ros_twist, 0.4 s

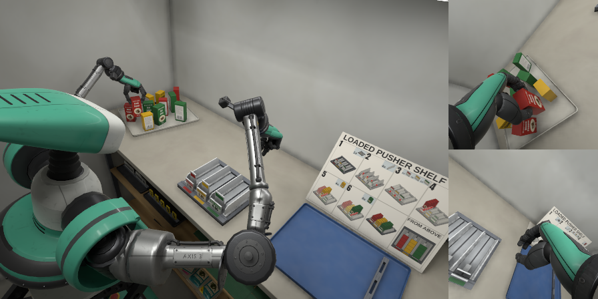R 542 -237 280, -1 1 -100, 100 0 -1, 15, tips 16 32 124, 23 61 126, 7 62 125, -10 40 66, -21 39 60. L 553 541 154, 0 0 -100, -94 34 0, 39, tips 15 -20 124, 24 -73 125, 5 -74 125, -10 -42 56, -22 -42 51. Base. Camera -18 -588 772, 60 53 -60, 70 -72 6

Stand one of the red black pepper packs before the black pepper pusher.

right_twist: {linear: {x: 0.000, y: 0.000, z: 0.000}, angular: {x: 0.00, y: 0.00, z: 0.00}}
right_gripper: {position: 0.015}
right_thumb: {thumb_x: 0.000, thumb_y: 0.000, thumb_z: 0.000}
right_index: {index_x: 0.000, index_y: 0.000, index_z: 0.000}
right_middle: {middle_x: 0.000, middle_y: 0.000, middle_z: 0.000}
right_ring: {ring_x: 0.000, ring_y: 0.000, ring_z: 0.000}
right_little: {little_x: 0.000, little_y: 0.000, little_z: 0.000}
left_twist: {linear: {x: 0.001, y: 0.000, z: 0.099}, angular: {x: 0.00, y: 0.00, z: 0.00}}
left_gripper: {position: 0.024}
left_thumb: {thumb_x: 0.000, thumb_y: 0.000, thumb_z: 0.000}
left_index: {index_x: 0.000, index_y: 0.000, index_z: 0.000}
left_middle: {middle_x: 0.000, middle_y: 0.000, middle_z: 0.000}
left_ring: {ring_x: 0.000, ring_y: 0.000, ring_z: 0.000}
left_little: {little_x: 0.000, little_y: 0.000, little_z: 0.000}
cmd_vel: {linear: {x: 0.000, y: 0.000}, angular: {z: 0.000}}
